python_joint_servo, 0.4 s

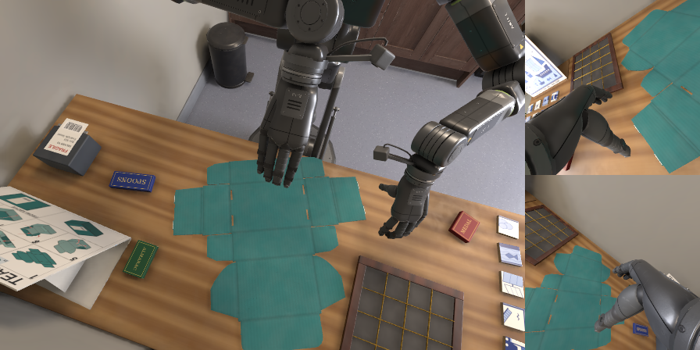R joints 102 13 -91 94 -115 85 -98, 503 32 1151, 0 0 -100, 100 0 0, 96, tips 15 -12 123, 21 106 124, 4 106 125, -13 107 122, -28 104 102. L joints 39 53 -46 106 42 -78 55, 468 288 930, -16 -9 -98, -96 -22 17, 96, tips 15 12 123, 21 -106 124, 4 -106 125, -13 -107 122, -28 -104 102. Torso joints 391. Base. Camera 753 43 1590, -40 -11 -91, -28 96 1
right.servo_j([1.781, 0.234, -1.594, 1.636, -2.004, 1.478, -1.713])
right.gripper.move(0.096)
right.move_thumb(0.015, -0.012, 0.123)
right.move_index(0.021, 0.106, 0.124)
right.move_middle(0.004, 0.106, 0.125)
right.move_ring(-0.013, 0.107, 0.122)
right.move_little(-0.028, 0.104, 0.102)
left.servo_j([0.672, 0.928, -0.811, 1.851, 0.738, -1.353, 0.960])
left.gripper.move(0.096)
left.move_thumb(0.015, 0.012, 0.123)
left.move_index(0.021, -0.106, 0.124)
left.move_middle(0.004, -0.106, 0.125)
left.move_ring(-0.013, -0.107, 0.122)
left.move_little(-0.028, -0.104, 0.102)
torso.move(0.391)
base.move(0.000, 0.000, 0.000)

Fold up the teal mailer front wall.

right.servo_j([1.782, 0.233, -1.594, 1.635, -2.003, 1.478, -1.713])
left.servo_j([0.781, 0.871, -1.057, 1.844, 0.632, -1.287, 1.075])
